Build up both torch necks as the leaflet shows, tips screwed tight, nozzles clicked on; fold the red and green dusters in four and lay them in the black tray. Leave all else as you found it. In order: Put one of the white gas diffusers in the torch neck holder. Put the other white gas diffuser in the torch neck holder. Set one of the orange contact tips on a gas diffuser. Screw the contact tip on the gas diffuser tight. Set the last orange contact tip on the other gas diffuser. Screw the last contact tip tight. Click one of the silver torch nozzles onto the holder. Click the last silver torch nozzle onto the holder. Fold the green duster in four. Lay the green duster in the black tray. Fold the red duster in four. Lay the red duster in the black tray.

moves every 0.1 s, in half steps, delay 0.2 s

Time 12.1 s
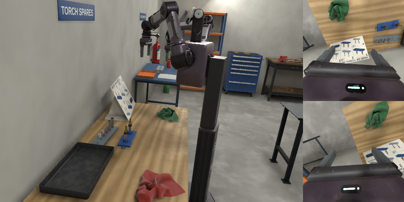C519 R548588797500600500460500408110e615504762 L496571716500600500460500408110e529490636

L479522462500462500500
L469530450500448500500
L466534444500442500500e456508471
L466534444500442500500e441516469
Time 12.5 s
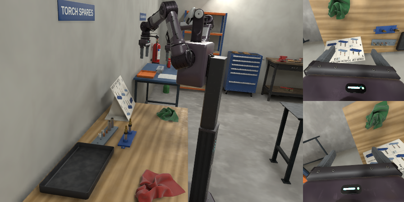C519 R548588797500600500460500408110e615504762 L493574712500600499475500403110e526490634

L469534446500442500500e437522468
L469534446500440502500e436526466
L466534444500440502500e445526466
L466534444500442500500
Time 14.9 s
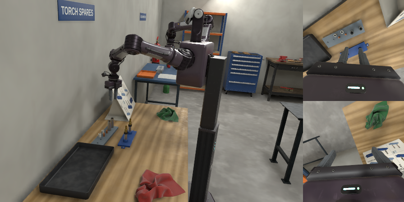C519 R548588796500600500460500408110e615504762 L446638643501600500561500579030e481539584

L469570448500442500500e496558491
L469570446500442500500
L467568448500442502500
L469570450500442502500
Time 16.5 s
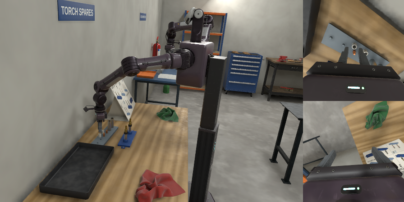C519 R548588796500600500460500408110e615504762 L430682619500600500472500596030e479567584

L500532500500500502500
L502528500
L504520499
L502508500
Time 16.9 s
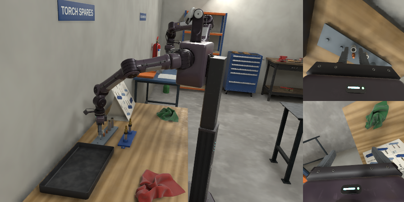C519 R548588796500600500460500408110e615504762 L430688620500600500472500596030e478571587

hold
hold
L502500500500500500484
hold
hold
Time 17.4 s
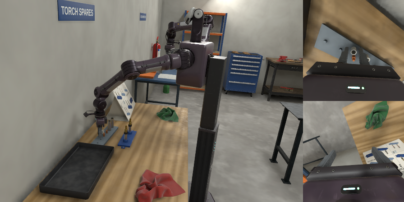C519 R548588796500600500460500408110e615504762 L430691620500600500472500596030e478572588

L501498498
hold
hold
hold
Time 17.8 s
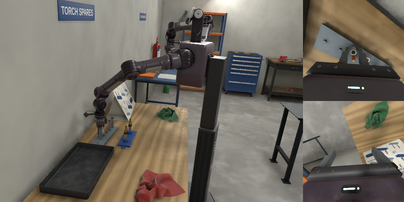C519 R548588796500600500460500408110e615504762 L430691620500600500472500596020e478573588

hold
L502498500500500500496
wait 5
L503496497
hold
L503498497
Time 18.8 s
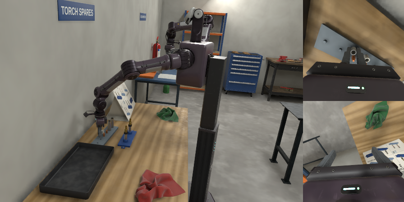C519 R548588796500600500460500408110e615504762 L430691620500600500472500596017e478573589

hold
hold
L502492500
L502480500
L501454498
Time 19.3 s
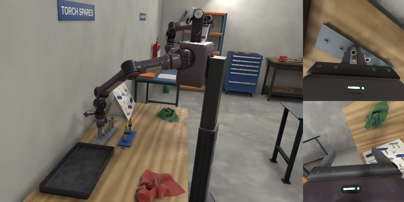C519 R548588796500600500460500408110e615504762 L430691619500600500472500596017e478572588

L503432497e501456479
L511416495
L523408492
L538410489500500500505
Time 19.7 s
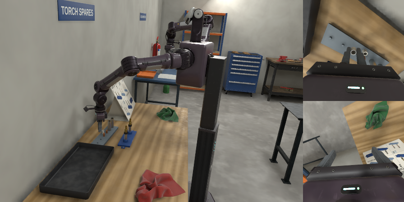C519 R548588796500600500460500408110e615504762 L431677619499600500472499596018e479563581

L552416485
L564426483500500498500
L573436480
L585452478
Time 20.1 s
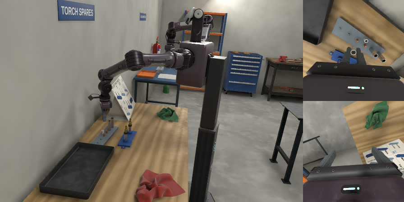C519 R548588796500600500460500408110e615504762 L439660617499600501472499596017e484556571

L591468476
L595480475
L595490475
L579506479
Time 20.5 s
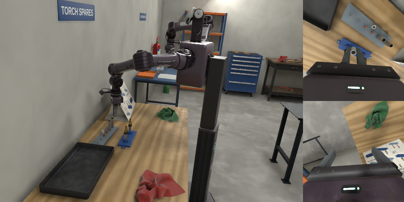C519 R548588796500600500460500408110e615504762 L457651612499600500472499596017e495554557

L558520486
L531524493
L510518498
L502510500
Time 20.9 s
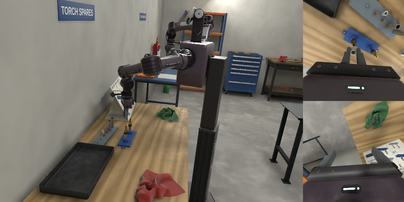C519 R548588796500600500460500408110e615504762 L473653608500600500472500596017e505557548

hold
hold
L501498498
L502500500
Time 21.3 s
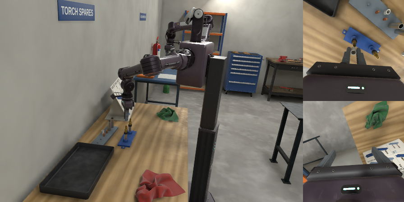C519 R548588796500600500460500408110e614504762 L473655608500600500472500596017e505557548

L500514502
L501528504e479498513
L503532505
L503530503
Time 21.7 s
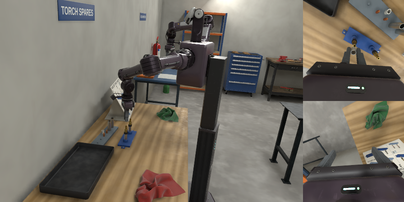C519 R548588796500600500460500408110e614504762 L473658608500600500472500596017e504557549

L504522501
L504514499
L502510500
L501508498
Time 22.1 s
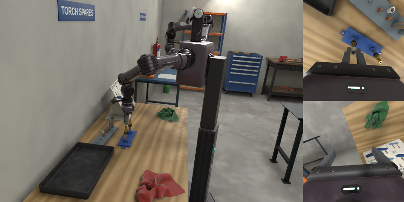C519 R548588796500600500460500408110e615504762 L473664609500600500472500596017e502558551

hold
hold
hold
hold
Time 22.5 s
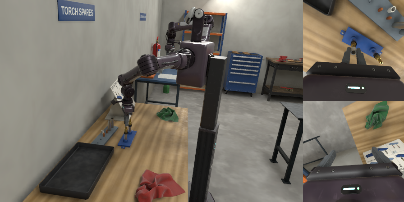C519 R548588796500600500460500408110e615504762 L473664609500600500472500596017e502558551

hold
L502504500
L500504498
hold
L502504500
L504502499
L501502496
hold
L499502496
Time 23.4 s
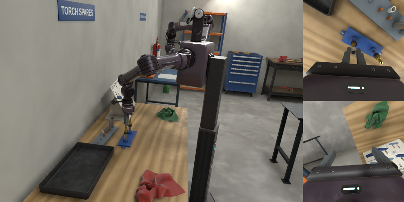C519 R548588796500600500460500408110e614504762 L473664609500600500472500596017e502558551

L500502498
hold
L498504500
L500504502
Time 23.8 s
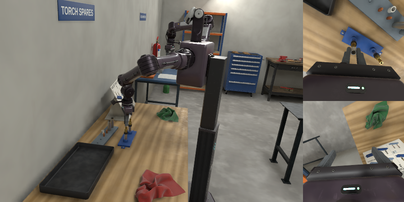C519 R548588796500600500460500408110e614504762 L473664609500600500473500596017e502558551

L500502502
L501502504
L503502503
L504502499
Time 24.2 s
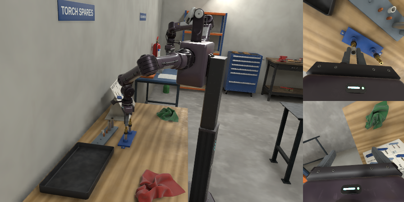C519 R548588796500600500460500408110e614504762 L473664609500600500472500596017e501558551

hold
L504500499
L502502500
L502504500
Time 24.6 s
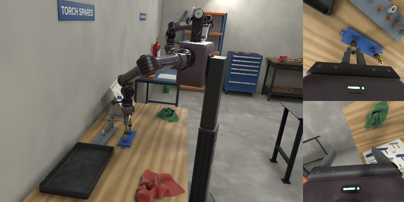C519 R548588796500600500460500408110e615504762 L473665609500600500472500596017e501558551

hold
L502502500
L502504500
L504504499
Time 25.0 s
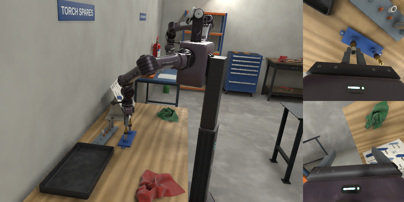C519 R548588796500600500460500408110e615504762 L473665609500600500472500596017e501558552

L504502499499500502500
L502504500
L502504500
L502504500
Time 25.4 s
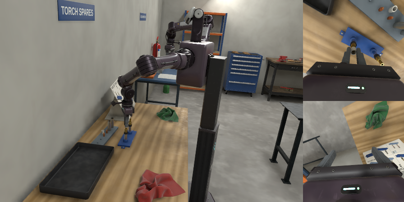C519 R548588796500600500460500408110e615504762 L473666609499600500472500596017e501559552

L502502500
L501502498
L501502498
L502504500
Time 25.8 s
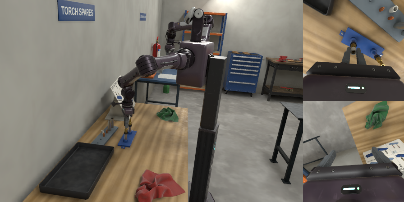C519 R548588796500600500460500408110e615504762 L473667609499600499472500596017e500559552

L502504500
L502504500
hold
L501502498
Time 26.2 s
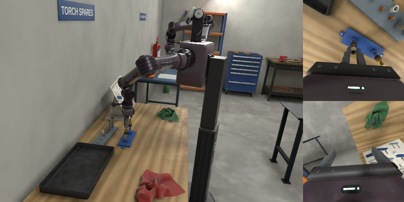C519 R548588796500600500460500408110e615504762 L473668609499600499472500596017e500559553

L501504498
L502504500
L502504500
hold
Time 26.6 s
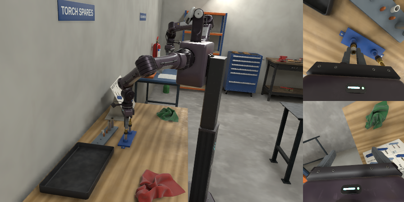C519 R548588796500600500460500408110e615504762 L473669609499600499472500596017e500559553

L502504500
hold
L502506500
L501506498
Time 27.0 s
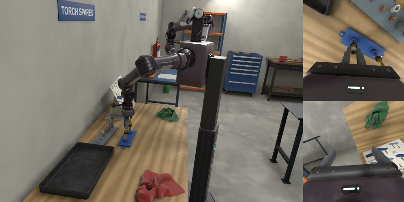C519 R548588796500600500460500408110e615504762 L473670609499600499472500596017e499559553

L501504498
L501502498498500500500
hold
hold
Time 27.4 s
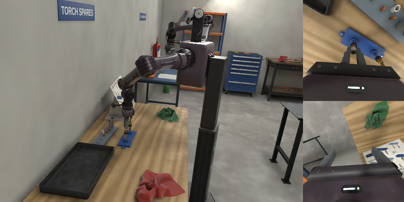C519 R548588796500600500460500408110e614504762 L473670609499600499472501596017e499559553

L501500498
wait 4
L502500500500500500510
L502500500500500500509
hold
hold
hold
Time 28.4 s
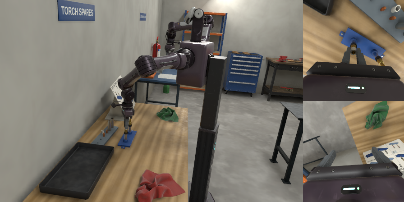C519 R548588796500600500460500408110e615504762 L473670609499600499472501596017e499559553

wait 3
L501498498500500500504
hold
L500492500
L502478500
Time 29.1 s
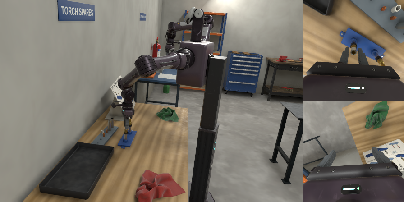C519 R548588796500600500460500408110e615504762 L473670609499600499472501596026e499559553

L493464506500496500500
L471456517500488500500
L446468531502480500500
L427498540502474500500
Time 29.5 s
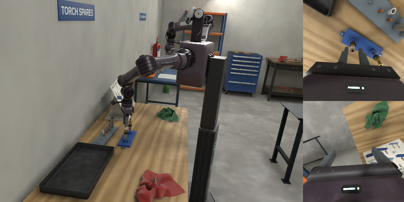C519 R548588796500600500460500408110e615504762 L470663611499600499468501595030e499558553

L420522546500470500500
L419528548500468500500e439508578
L419528546502468500500e447512579
L418526544502468501500e455516579
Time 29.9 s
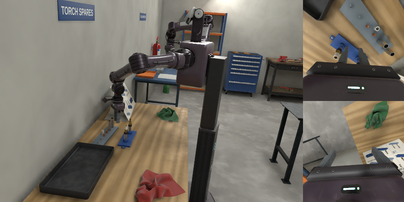C519 R547588796500600500460500408110e614504762 L453666621500600499448501586030e487559567

L427534540500470502500
L437548538500476502500
L455556525502482500500
L478546511
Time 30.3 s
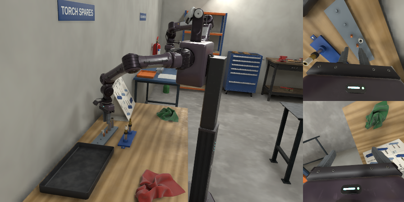C519 R548588796500600500460500408110e615504762 L436674630500600500431500572030e478564584

L494530501
L501512498
hold
hold
